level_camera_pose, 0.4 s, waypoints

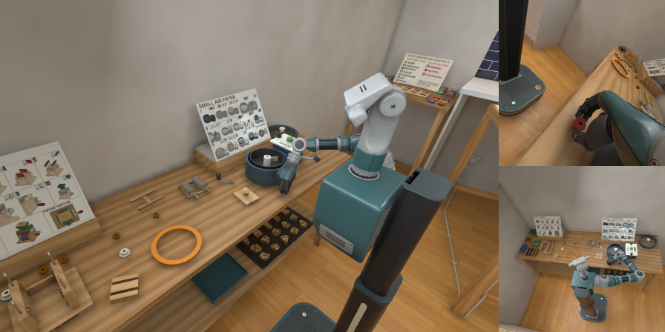R 215 789 987, -1 100 0, -57 0 -82, 20, tips 15 28 124, 24 64 125, 6 63 125, -10 40 63, -21 39 57. Base. Camera 815, 3 55 83, 100 -5 0
R554697497499600500443500418020t500500500i500500500m500500500r500500500l500500500 B500500500

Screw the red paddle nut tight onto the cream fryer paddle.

R554676497499600500443500418005t501512497i499493498m500494498r500500496l500500496
